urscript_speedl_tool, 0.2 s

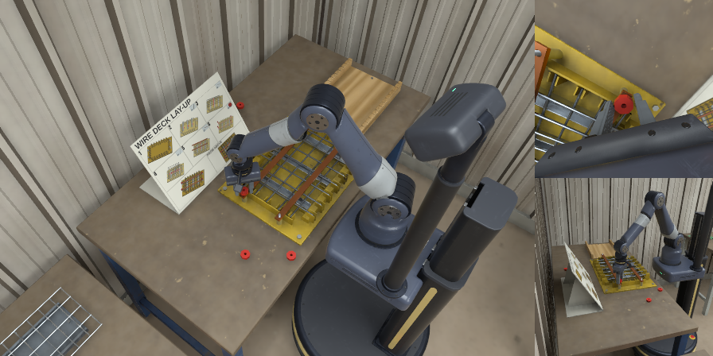R -79 1307 880, 0 100 0, -98 0 -20, 38. Base. Camera 2220, 0 81 58, 100 0 0

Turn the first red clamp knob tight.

speedl(in_tool([0.002, 0.001, -0.001, 0.01, 0.00, -1.85]), a=5)
rq_move(168)
set_base([0.000, 0.000, 0.00])
